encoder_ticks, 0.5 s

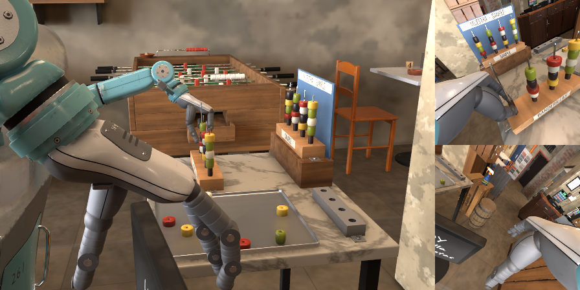R joints 162 79 -89 116 100 -104 39, 431 -369 231, 0 0 -100, 100 0 0, 96, tips 15 -12 123, 21 106 124, 4 106 125. L joints 93 92 -59 85 113 -70 -2, 519 515 73, 0 -38 -93, -100 2 -1, 2, tips 15 -35 124, 16 -58 125, 6 -45 64. Torso joints 119. Base. Camera 457 -692 447, 9 95 -31, 100 -9 -1
3892,2945,1033,3372,3191,870,2488,96,15,-12,123,21,106,124,4,106,125,3106,3094,1380,3013,3336,1251,2027,2,15,-35,124,16,-58,125,6,-45,64,119,0,0,2048

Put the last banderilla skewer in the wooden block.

3892,2945,1033,3372,3191,870,2488,96,15,-12,123,21,106,124,4,106,125,3076,3109,1352,3027,3359,1304,2003,0,16,-44,121,18,-49,122,6,-45,64,119,0,0,2048
